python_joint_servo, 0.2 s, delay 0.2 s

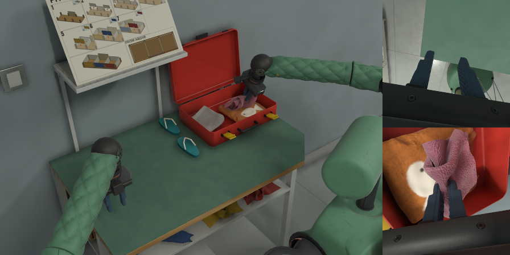R joints 102 51 -98 94 -99 73 -45, 915 -331 903, 41 0 -91, 91 1 41, 9. L joints 107 75 -93 120 101 -100 46, 616 433 942, 0 0 -100, 1 -100 0, 37. Torso joints 462. Camera -408 791 1978, 69 -43 -58, -55 -83 -3
right.servo_j([1.782, 0.898, -1.703, 1.649, -1.736, 1.281, -0.793])
right.gripper.move(0.009)
left.servo_j([1.873, 1.314, -1.618, 2.090, 1.758, -1.740, 0.801])
left.gripper.move(0.037)
torso.move(0.462)

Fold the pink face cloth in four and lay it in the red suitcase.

right.servo_j([1.755, 0.957, -1.714, 1.762, -1.827, 1.230, -0.714])
right.gripper.move(0.005)
